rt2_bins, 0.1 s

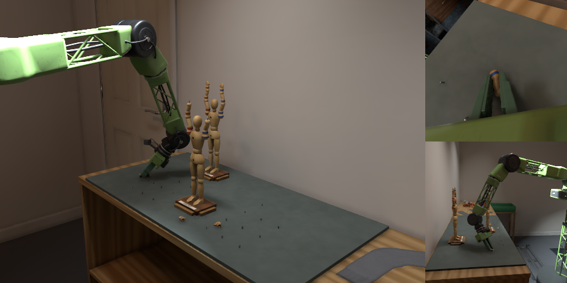R 842 371 859, -46 45 -76, 70 71 0, 14. Base. Camera -25 -1043 1487, 64 72 -28, 75 -67 1

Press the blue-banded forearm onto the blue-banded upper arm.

0 128 128 138 124 131 124 255 128 128 128
